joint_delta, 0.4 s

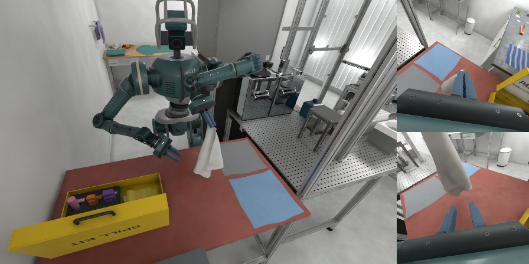R joints 7 47 -34 125 54 -38 -13, 406 -87 163, 49 72 -50, 83 -56 0, 30. L joints 117 15 -102 116 68 -100 120, 463 57 383, 71 28 -64, 38 -93 1, 3. Torso joints 479. Base. Camera 1078 -215 843, -76 26 -60, 30 95 4

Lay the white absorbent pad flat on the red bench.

R419362541556222404674500 L496500498482492508485503 B500500500
